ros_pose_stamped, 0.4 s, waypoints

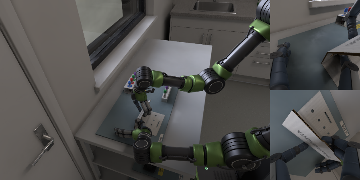R 620 -79 61, -14 28 -95, -57 76 30, 31, tips 0 -24 129, 12 23 131, -12 24 130. L 689 -22 29, 61 -69 -39, -77 -62 -11, 126, tips 0 77 145, 12 -74 147, -12 -74 147. Base. Camera 569 561 778, 10 -75 -65, -99 -9 -5
right_pose: {position: {x: 0.6201, y: -0.0795, z: 0.0608}, orientation: {x: 0.307, y: -0.939, z: -0.155, w: 0.021}}
right_gripper: {position: 0.0306}
right_thumb: {thumb_x: 0.0000, thumb_y: -0.0245, thumb_z: 0.1293}
right_index: {index_x: 0.0115, index_y: 0.0229, index_z: 0.1308}
right_middle: {middle_x: -0.0115, middle_y: 0.0235, middle_z: 0.1304}
left_pose: {position: {x: 0.6892, y: -0.0219, z: 0.0295}, orientation: {x: 0.737, y: -0.387, z: 0.518, w: 0.197}}
left_gripper: {position: 0.1261}
left_thumb: {thumb_x: 0.0000, thumb_y: 0.0767, thumb_z: 0.1451}
left_index: {index_x: 0.0115, index_y: -0.0741, index_z: 0.1465}
left_middle: {middle_x: -0.0115, middle_y: -0.0741, middle_z: 0.1465}
base: {forward: 0.0000, left: 0.0000, turn_left: 0.000}

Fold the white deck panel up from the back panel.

right_pose: {position: {x: 0.6167, y: -0.0772, z: 0.0581}, orientation: {x: 0.306, y: -0.939, z: -0.157, w: 0.024}}
right_gripper: {position: 0.0335}
right_thumb: {thumb_x: 0.0000, thumb_y: -0.0281, thumb_z: 0.1338}
right_index: {index_x: 0.0115, index_y: 0.0263, index_z: 0.1343}
right_middle: {middle_x: -0.0115, middle_y: 0.0255, middle_z: 0.1335}
left_pose: {position: {x: 0.6879, y: -0.0237, z: 0.0195}, orientation: {x: 0.734, y: -0.402, z: 0.518, w: 0.179}}
left_thumb: {thumb_x: 0.0000, thumb_y: 0.0791, thumb_z: 0.1432}
base: {forward: -0.0004, left: -0.0004, turn_left: 0.000}
